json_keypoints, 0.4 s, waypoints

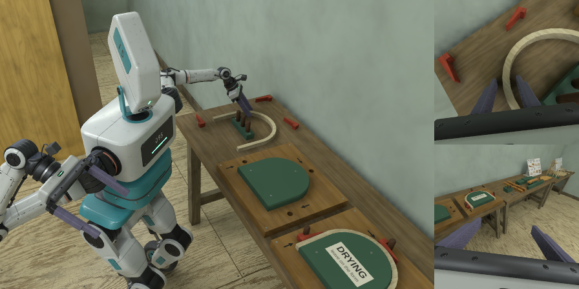R 242 -387 403, 86 11 -50, 8 -99 -8, 128. L 223 763 21, 55 16 -82, 28 -96 0, 48. Base. Camera 744 -891 1157, -31 72 -62, 91 41 3
{"right": {"points": [139.0, -399.8, 462.4, 236.5, -313.4, 408.5, 248.2, -460.5, 397.0]}, "left": {"points": [157.0, 744.1, 118.9, 232.7, 730.7, 20.6, 213.5, 796.2, 20.6]}, "base": [0.0, 0.0, 0.000]}

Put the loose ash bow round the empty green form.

{"right": {"points": [139.0, -399.8, 462.4, 236.5, -313.5, 408.5, 248.1, -460.6, 397.0]}, "left": {"points": [157.0, 744.0, 116.9, 225.9, 753.8, 18.6, 220.3, 773.0, 18.6]}, "base": [-0.1, 0.1, 0.000]}
